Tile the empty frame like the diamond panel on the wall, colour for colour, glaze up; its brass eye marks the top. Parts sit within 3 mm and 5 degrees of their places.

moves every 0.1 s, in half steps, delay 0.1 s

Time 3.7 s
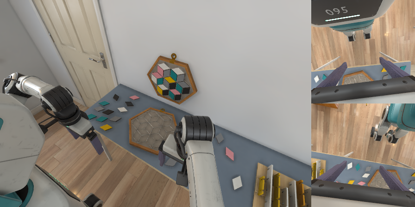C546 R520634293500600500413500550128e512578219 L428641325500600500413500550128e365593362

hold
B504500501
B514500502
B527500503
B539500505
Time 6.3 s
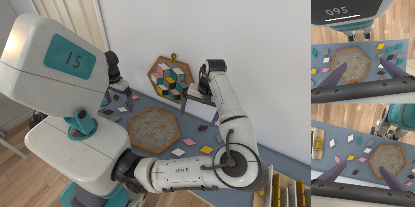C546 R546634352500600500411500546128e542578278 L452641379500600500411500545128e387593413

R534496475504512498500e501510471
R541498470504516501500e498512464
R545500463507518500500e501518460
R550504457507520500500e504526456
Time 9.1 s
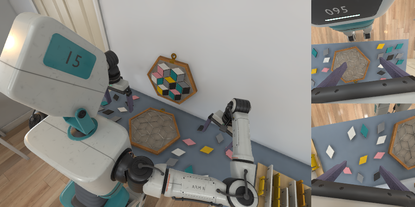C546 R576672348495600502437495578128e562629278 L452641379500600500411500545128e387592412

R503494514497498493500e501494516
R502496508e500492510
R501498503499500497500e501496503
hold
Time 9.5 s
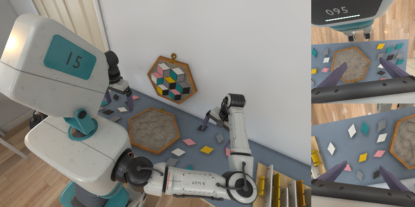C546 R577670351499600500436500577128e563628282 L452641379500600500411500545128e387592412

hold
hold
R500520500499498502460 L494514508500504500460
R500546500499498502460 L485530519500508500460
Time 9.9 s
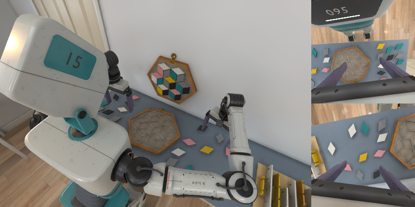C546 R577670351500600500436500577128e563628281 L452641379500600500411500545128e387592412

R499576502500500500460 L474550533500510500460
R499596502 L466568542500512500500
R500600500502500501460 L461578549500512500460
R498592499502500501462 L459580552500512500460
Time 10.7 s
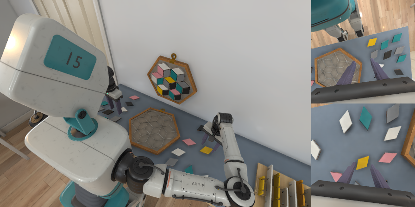C546 R576701351499600500436500576058e562634278 L437670397500600500420500560058e367614420

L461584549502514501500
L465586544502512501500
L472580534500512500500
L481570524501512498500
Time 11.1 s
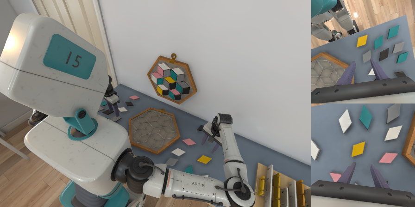C546 R576702351499600500436500576058e562634277 L429690407500600500427500568058e355625419

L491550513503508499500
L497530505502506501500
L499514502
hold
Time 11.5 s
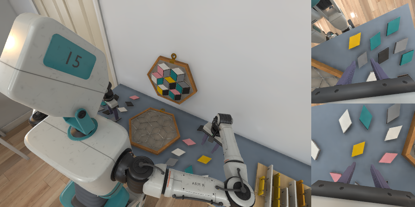C546 R576702351499600500436500576058e562634277 L426701411500600500432500573058e351631418

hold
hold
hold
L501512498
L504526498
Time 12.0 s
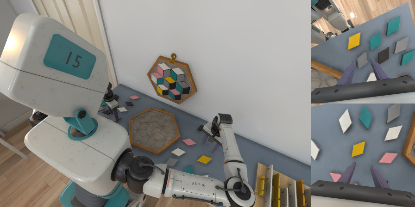C546 R576702351499600500436500576058e562634277 L426702411500600500432499573058e352631418

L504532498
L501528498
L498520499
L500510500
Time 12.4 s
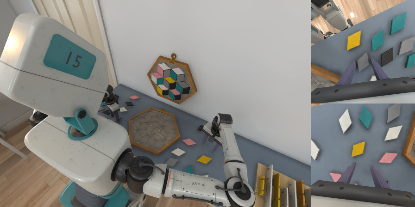C546 R576702351499600500436500576058e562634277 L426709410499600500432499574058e352634418

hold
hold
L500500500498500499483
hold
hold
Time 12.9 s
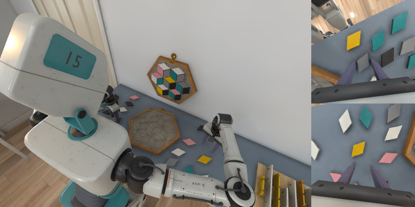C546 R576702351499600500436500576058e562634277 L426709410500600500432500574058e352634418

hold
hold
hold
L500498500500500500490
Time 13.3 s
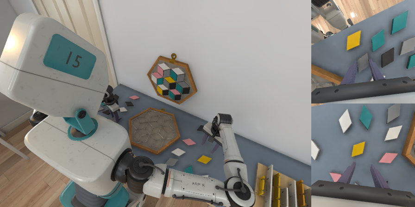C546 R576702351499600500436500576058e562634277 L426709410500600499432500574044e352634418

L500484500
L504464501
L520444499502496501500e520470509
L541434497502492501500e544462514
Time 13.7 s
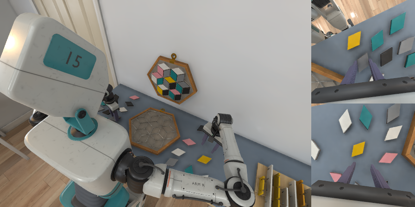C546 R576702351499600500436500576058e562634277 L427705410500600500432500573043e352633418

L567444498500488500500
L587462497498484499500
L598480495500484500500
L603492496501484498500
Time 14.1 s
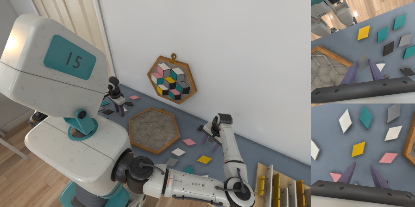C546 R576702351499600500436500576058e562634277 L441694410500600499426500567043e367627422

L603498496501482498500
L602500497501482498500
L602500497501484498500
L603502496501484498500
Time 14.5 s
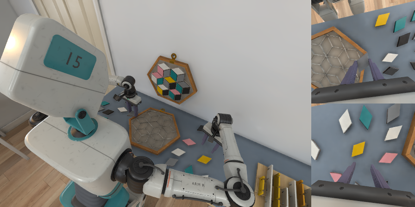C546 R576702351499600500436500576058e562634277 L463692409499600500417499556043e390626422

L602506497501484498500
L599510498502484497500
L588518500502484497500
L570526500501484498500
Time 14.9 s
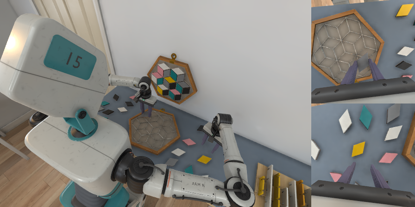C546 R576702351499600500436500576058e562634277 L486693408499600500411499546043e411627415

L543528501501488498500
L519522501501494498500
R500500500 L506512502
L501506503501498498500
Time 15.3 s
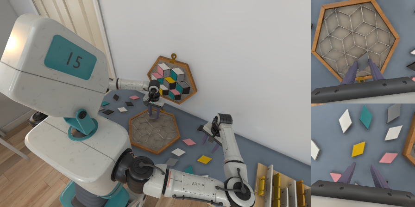C546 R576702351499600500436500576058e562634277 L496698408499600500407499538043e421629409

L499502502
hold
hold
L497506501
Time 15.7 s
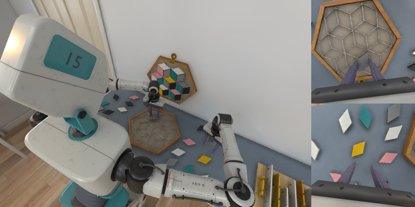C546 R576702351499600500436500576058e562634277 L496699408500600500407500537043e421630410

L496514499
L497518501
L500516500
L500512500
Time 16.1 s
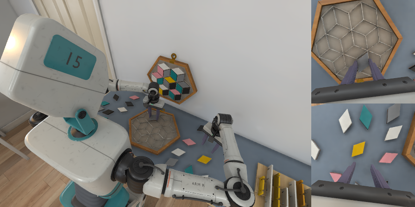C546 R576702351499600500436500576058e562634277 L496702408500600500407500537043e421631410

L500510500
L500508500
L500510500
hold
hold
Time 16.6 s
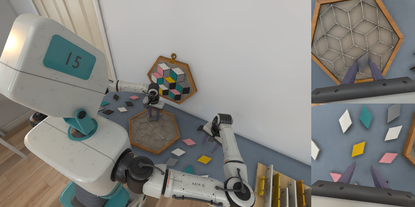C546 R576702351499600500436500576058e562634277 L496703408500600500407500537043e421632410

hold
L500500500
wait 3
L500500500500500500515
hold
